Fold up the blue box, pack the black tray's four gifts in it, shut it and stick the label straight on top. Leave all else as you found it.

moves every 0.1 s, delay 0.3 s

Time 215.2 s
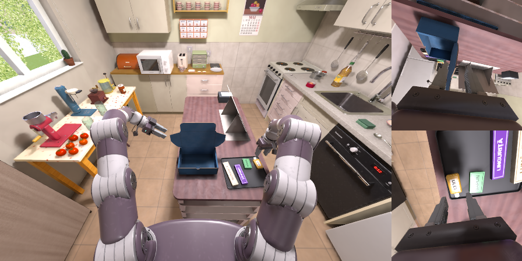C544 R604666368501600501400501490044e577570316 L459640388573568506492500600040e434574324

hold
R492498499500502500500
R482497499500504500500
R473496499499505500500
R468495500499506501500
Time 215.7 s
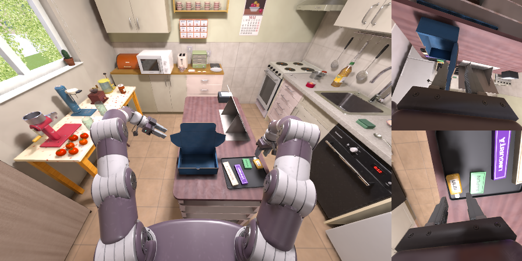C544 R604667368501600501400501491044e578571316 L459640388573568506492500600040e434574323

R470495500499506501500
R477496499499505501500
R487501499500503501500
R496506499
R500505499
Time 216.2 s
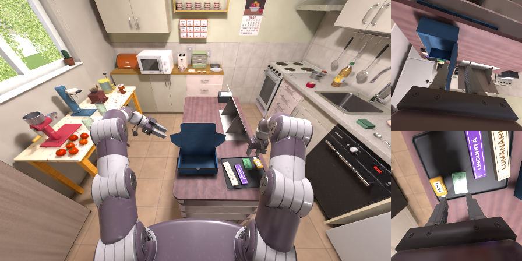C544 R590666369500600500400500501044e571567316 L459640388573568506492500600040e434574323

R500501499500500500500
R500499499
hold
R501499499
R508498499500498500500
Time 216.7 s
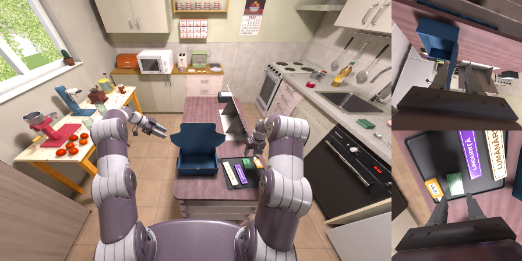C544 R588667369500600500400500503044e569567316 L459640388573568506492500600040e434574323

R517497499501496500500
R526496498501494499500
R532496498501493499500
R530496499501493499500
R523497499501495500500
R512501499500497500500
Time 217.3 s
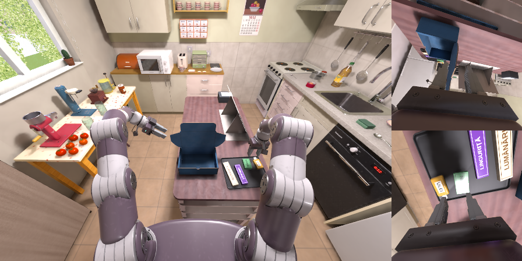C544 R594667369500600500400500497044e573568316 L459640388573568506492500600040e434574323

R504505499
R500504499
R499501499
hold
hold
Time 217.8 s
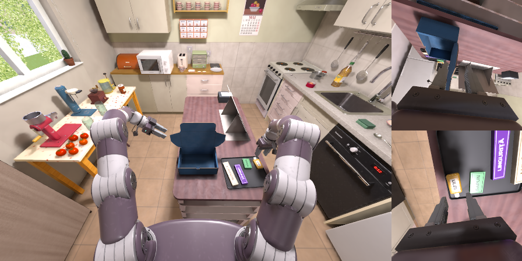C544 R604667369500600501401500489044e578571316 L459640388573568506492500600040e434574324

R492498499500502500500
R482497499500504500500
R473496499499506500500
R468495499499508500500
R470495499499507501500
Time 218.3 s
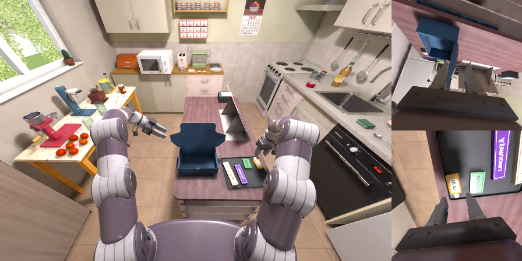C544 R603667369500600501400500490044e577570316 L459640388573568506492500600040e434574323

R477496499500505501500
R487502499500503501500
R496505499
R500504499
R501501499
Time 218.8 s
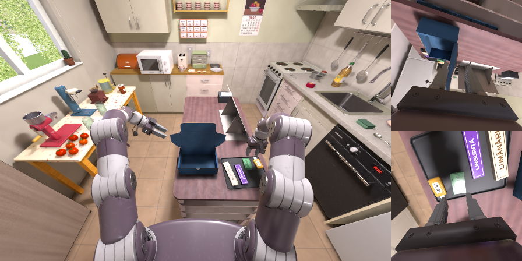C544 R589666369500600500400500502044e570567316 L459640388573568506492500600040e434574323

hold
hold
R508498499500498500500
R517497499501496499500
R526496498501494499500
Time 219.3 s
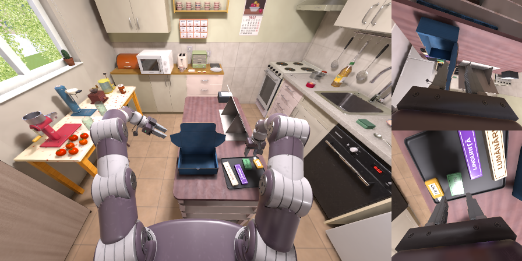C544 R588667369500600500400500503044e569567316 L459640388573568506492500600040e434574323

R531496498501492500500
R530496498501493500500
R523497499501494499500
R512501499
R504505499
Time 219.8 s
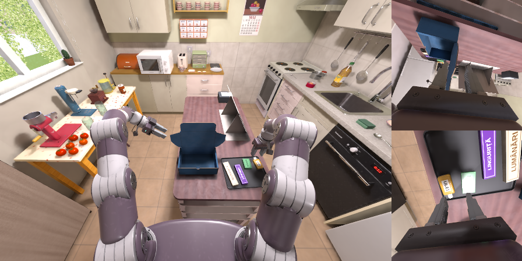C544 R600666369500600501400500493044e575569316 L459640388573568506492500600040e434574323

R500504499
hold
hold
hold
R492498499500502500500
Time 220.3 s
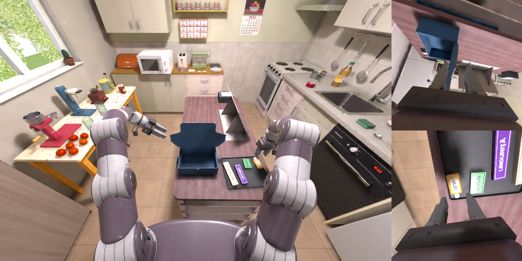C544 R604668368501600501401501489044e578571316 L459640388573568506492500600040e434574323

R483497499499504500500
R473496499499506500500
R468495500499508501500
R470495499500507501500
R477497499500505501500
R487502499499503501500
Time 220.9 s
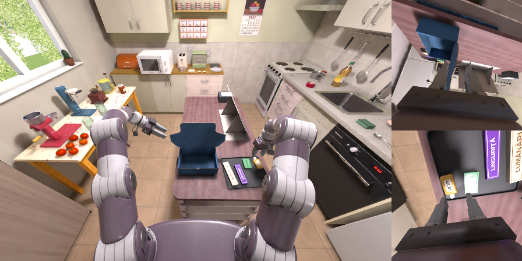C544 R598667369501600500400501494044e574569316 L459640388573568506492500600040e434574323

R496505499
R500504499500500500500
hold
hold
hold
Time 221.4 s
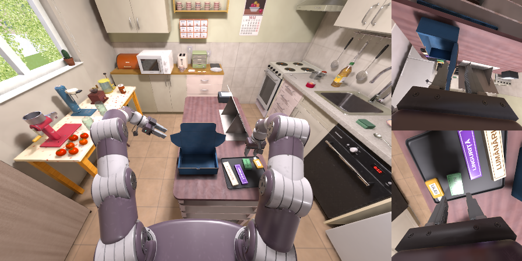C544 R588667369500600499400500503044e569567316 L459640388573568506492500600040e434574324

R508498499501498500500
R518497499501496500500
R527496499501494500500
R531496499501492499500
R529496498501493499500
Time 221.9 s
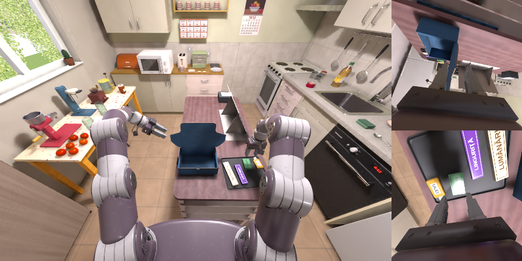C544 R590667369500600500400500501044e570567316 L459640388573568506492500600040e434574323

R523497498500495499500
R513501499500497499500
R504505499
R500504499
R499501499
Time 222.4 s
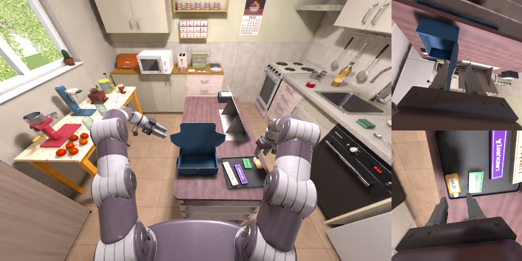C544 R604666368501600501401501489044e577570315 L459640388573568506492500600040e434574324

hold
hold
R492498499500502501500
R482497499500504501500
R473496499499506500500
R468495499499508500500
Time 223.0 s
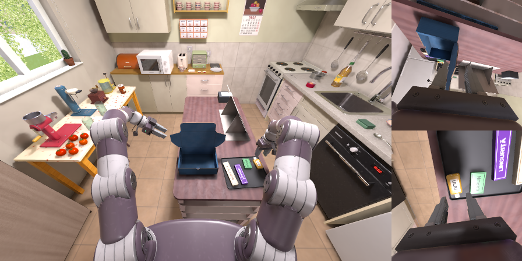C544 R604667368501600501401501489044e578571316 L459640388573568506492500600040e434574323

R470495500499507501500
R477497499500505501500
R487502499500503501500
R496505499
R500504499
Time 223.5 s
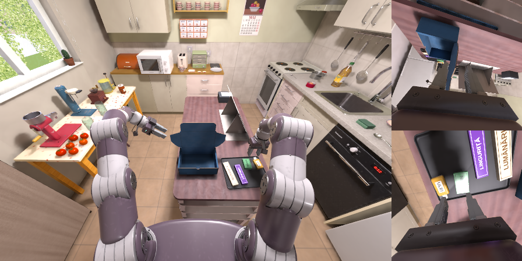C544 R591666369500600500400500500044e571567316 L459640388573568506492500600040e434574324

R501501499500500500500
hold
hold
R508498499500498500500
R517497499501496500500
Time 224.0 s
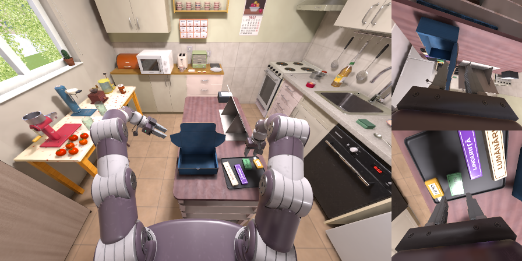C544 R588667369500600500400500503044e569568316 L459640388573568506492500600040e434574323

R526496499501494499500
R531496499501493499500
R529496499501493499500
R523497498501494500500
R513501498
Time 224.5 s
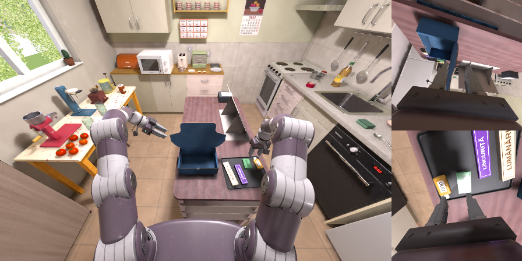C544 R596666369500600501400500496044e573568316 L459640388573568506492500600040e434574323

R504505499
R500504500500500499500
hold
hold
hold
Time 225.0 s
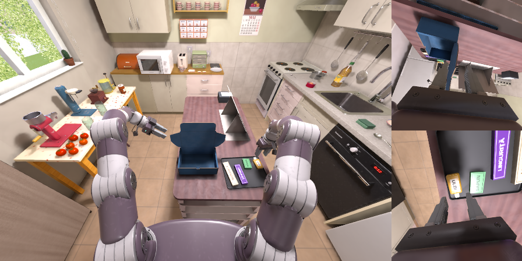C544 R604667369500600501401500489044e578571316 L459640388573568506492500600040e434574324

R491498498500502500500
R482497498500504500500
R474496499499506500500
R469496499499507501500
R470495499499507501500
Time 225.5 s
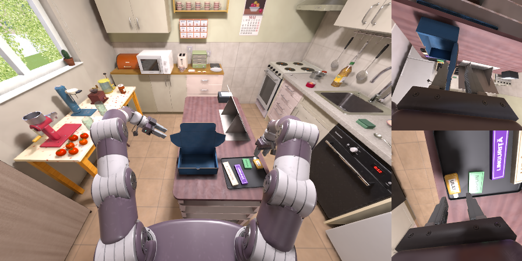C544 R602667369501600501400501491044e577571316 L459640388573568506492500600040e434574323

R477497499499506501500
R488501499
R496506499
hold
R500501499
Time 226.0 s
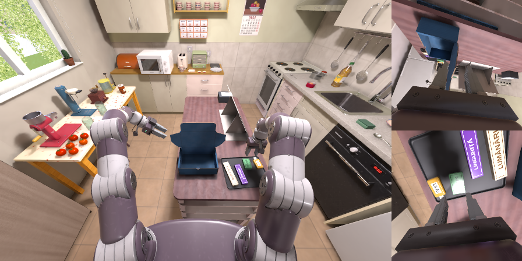C544 R588666369500600500400500502044e570567316 L459640388573568506492500600040e434574324

hold
hold
R508498499501498500500
R517497499501496500500
R527496499501494499500
R531495499501493499500
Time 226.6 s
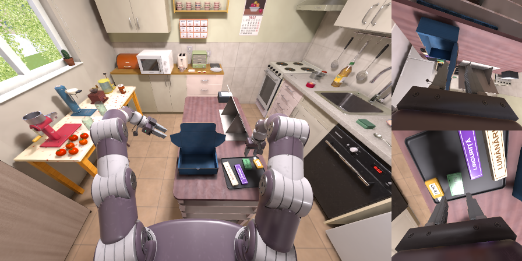C544 R588667369500600499400500502044e569568316 L459640388573568506492500600040e434574323

R529496499501493499500
R522497499501494499500
R512501499
R504505499
R500504499500500500500
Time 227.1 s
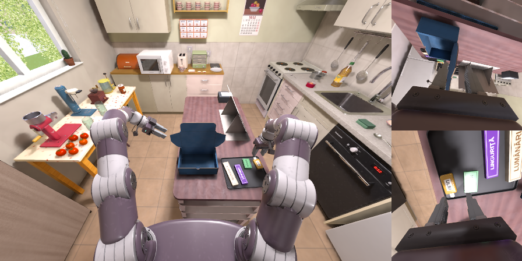C544 R601666369500600501400500492044e576569315 L459640388573568506492500600040e434574323

hold
hold
R492498498500502500500
R482497498499504500500
R473496499499506500500
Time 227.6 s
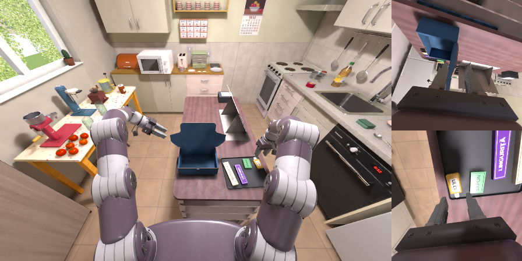C544 R604667369500600501401501489044e578571316 L459640388573568506492500600040e434574323

R468496498499508501500
R471495499500507501500
R478497499500505501500
R488502499499503500500
R496506498
